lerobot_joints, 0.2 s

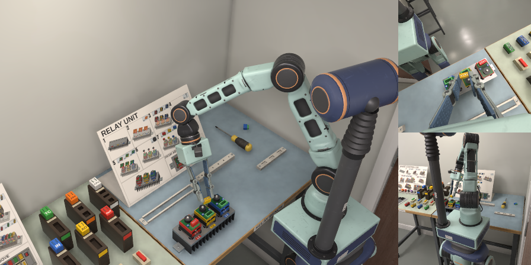R joints -17 29 22 102 12 74 -139, 289 295 163, -51 6 -86, 12 99 0, 25. Torso joints 365. Base. Camera -537 1030 1382, 58 -49 -65, -62 -78 4
{"j1.pos": -17.4, "j2.pos": 28.5, "j3.pos": 22.3, "j4.pos": 101.7, "j5.pos": 11.5, "j6.pos": 73.9, "j7.pos": -139.4, "grip.pos": 18, "t1.pos": 365.1, "forward.pos": 0.0, "left.pos": 0.0, "turn_left.pos": 0.0}

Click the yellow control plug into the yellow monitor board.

{"j1.pos": -19.5, "j2.pos": 33.3, "j3.pos": 24.5, "j4.pos": 98.4, "j5.pos": 8.4, "j6.pos": 78.2, "j7.pos": -144.0, "grip.pos": 12, "t1.pos": 365.1, "forward.pos": 0.0, "left.pos": 0.0, "turn_left.pos": 0.0}
